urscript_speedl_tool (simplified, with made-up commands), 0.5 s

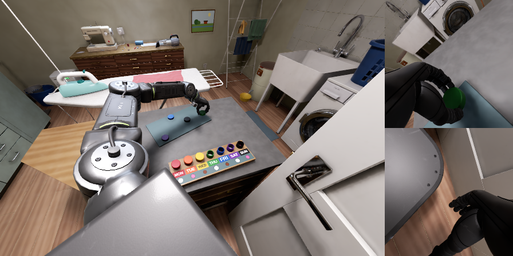R 167 1006 -282, -31 87 -39, 67 49 57, 81, tips 13 -10 103, 18 89 104, 3 90 105, -11 90 102, -24 88 86. L 62 508 609, 0 100 1, -90 0 -43, 34, tips 13 -15 104, 20 -62 105, 5 -62 105, -8 -34 49, -18 -34 44. Base. Head 48 47. Camera 1362, 0 73 68, 100 0 0

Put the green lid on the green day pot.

right: speedl(in_tool([0.000, 0.000, 0.000, 0.00, 0.00, 0.00]), a=5)
right: rq_move(0)
right: set_thumb([0.000, 0.000, 0.000])
right: set_index([0.000, 0.000, 0.000])
right: set_middle([0.000, 0.000, 0.000])
right: set_ring([0.000, 0.000, 0.000])
right: set_little([0.000, 0.000, 0.000])
left: speedl(in_tool([0.223, 0.071, -0.011, 0.00, 0.01, 0.67]), a=5)
left: rq_move(194)
left: set_thumb([0.000, 0.000, 0.000])
left: set_index([0.000, 0.000, 0.000])
left: set_middle([0.000, 0.000, 0.000])
left: set_ring([0.000, -0.002, -0.001])
left: set_little([0.000, 0.000, 0.000])
set_base([0.000, 0.000, 0.000])
set_head([0.00, 0.00])
